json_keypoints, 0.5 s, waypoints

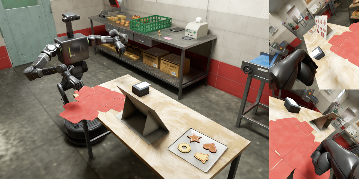R 528 -228 952, 8 4 -100, 90 43 8, 0, tips 21 44 80, 17 47 124, 6 43 74, -10 40 67, -22 39 60. L 470 258 1108, 8 -2 -100, -99 7 -8, 0, tips 21 -44 81, 17 -47 124, 6 -44 75, -10 -40 66, -22 -39 60. Base. Camera 2104 -836 1879, -69 53 -50, 62 78 -4
{"right": {"points": [519.2, -231.8, 1071.9, 519.3, -231.9, 951.4, 537.3, -223.4, 953.1], "thumb": [20.7, 44.2, 80.3], "index": [17.3, 46.9, 124.2], "middle": [6.2, 43.4, 74.3], "ring": [-10.0, 39.9, 66.6], "little": [-22.4, 39.0, 59.7]}, "left": {"points": [460.7, 259.8, 1227.2, 460.2, 258.3, 1106.8, 480.1, 256.9, 1108.4], "thumb": [20.6, -43.6, 80.7], "index": [17.4, -46.7, 124.2], "middle": [6.5, -43.6, 74.5], "ring": [-9.9, -40.2, 66.1], "little": [-22.0, -38.7, 60.0]}, "base": [0.0, 0.0, 0.000]}

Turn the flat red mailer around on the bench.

{"right": {"points": [471.4, -206.7, 1035.3, 453.2, -216.4, 916.6, 471.1, -207.6, 914.9], "thumb": [20.8, 43.9, 80.8], "index": [16.8, 47.9, 124.9], "middle": [6.3, 44.0, 73.8], "ring": [-10.1, 39.9, 66.5], "little": [-21.7, 38.3, 60.0]}, "left": {"points": [576.4, 195.1, 1111.3, 596.2, 188.1, 992.7, 615.1, 184.0, 997.7], "thumb": [20.6, -43.8, 80.8], "index": [17.5, -48.2, 124.3], "middle": [6.6, -43.6, 75.1], "ring": [-10.3, -40.0, 65.7], "little": [-22.3, -38.2, 60.6]}, "base": [-0.1, 0.2, 0.000]}
